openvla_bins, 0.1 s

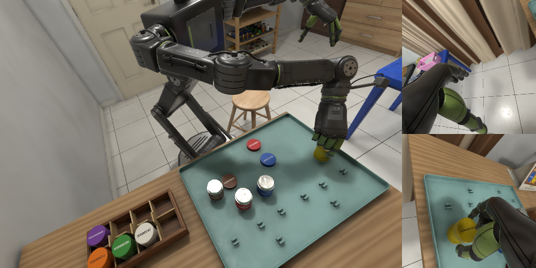R 393 33 575, 17 66 73, -26 75 -61, 38, tips 15 11 124, 15 83 125, 6 44 74, -10 40 66, -22 39 59. L 457 -368 730, 16 67 73, -77 -38 52, 96, tips 15 12 123, 21 -106 124, 4 -106 125, -13 -107 122, -28 -104 102. Base. Camera 570, -17 -67 -73

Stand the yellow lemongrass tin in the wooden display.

128 128 128 128 128 128 82 128 130 128 128 126 128 128 128 128 128 128 128 128 128 128 128 128 128 128 128 128 255 128 128 128 128 128 128 128 128 128 128 128 128 128 128 128 128 128 128
